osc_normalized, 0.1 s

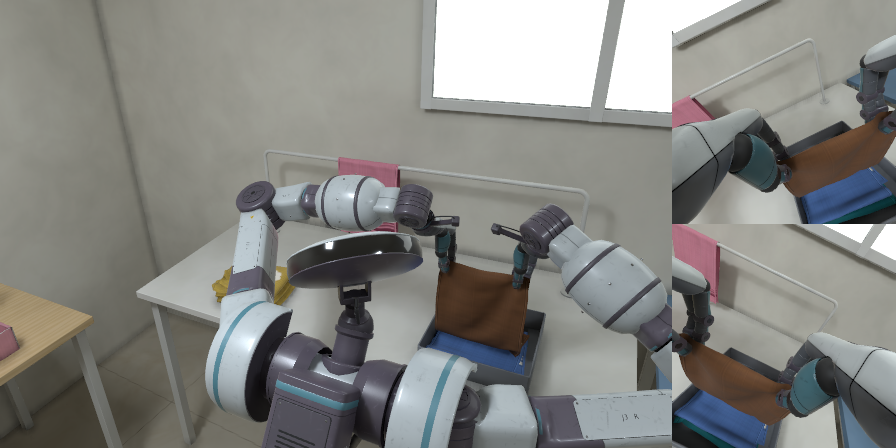R 626 -237 1090, 2 16 -99, 100 0 2, 0, tips 21 49 153, 30 66 155, 6 62 154. L 627 -51 1091, 1 -16 -99, -100 -1 -1, 0, tips 21 -50 152, 29 -68 155, 6 -65 154. Base. Camera -554 -367 1816, 79 43 -44, 46 -89 -4

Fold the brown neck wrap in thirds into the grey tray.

[-0.034, -0.002, -0.029, 0.000, 0.000, 0.000, 1.00, 0.000, 0.000, 0.000, 0.000, 0.000, 0.000, 0.000, 0.000, 0.000, -0.031, 0.001, -0.033, 0.004, 0.019, -0.001, 1.00, 0.000, 0.000, 0.000, 0.000, 0.000, 0.000, 0.000, 0.000, 0.000, 0.000, 0.000, 0.000]
